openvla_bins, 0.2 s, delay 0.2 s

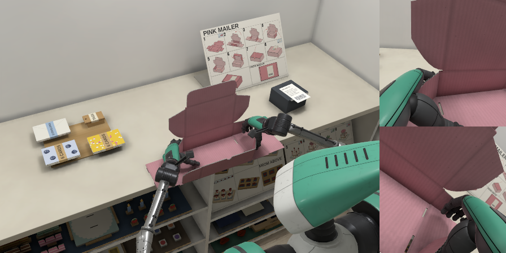R 235 46 1536, -9 63 77, -41 -73 55, 71, tips 14 4 125, 21 89 125, 4 90 126, -13 90 121, -27 88 109. L -5 103 1497, 55 14 82, 46 77 -44, 89, tips 26 6 124, 21 -98 125, 4 -98 125, -12 -99 122, -28 -99 105. Base. Camera 1890, 2 -75 -66

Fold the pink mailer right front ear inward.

110 137 117 128 128 128 187 128 128 128 128 128 128 128 128 128 128 128 128 128 128 128 128 128 128 128 128 128 199 128 128 128 128 128 128 128 128 128 128 128 128 128 128 128 128 128 128
